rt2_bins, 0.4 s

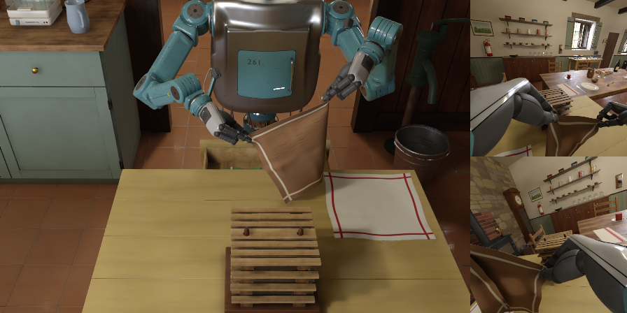R 649 -80 1035, 12 87 -48, 99 -10 7, 0, tips 15 39 125, 16 53 126, 7 45 63. L 638 118 1153, 8 -70 -71, -99 1 -13, 0, tips 14 -39 126, 16 -52 126, 7 -45 63. Base. Camera 1661 -116 1779, -78 0 -62, 0 100 0

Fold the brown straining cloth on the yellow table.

0 124 114 146 102 128 134 255 128 128 128 128 128 128 128 128 128 127 130 115 134 130 128 255 128 128 128 128 128 128 128 128 128 128 128 128
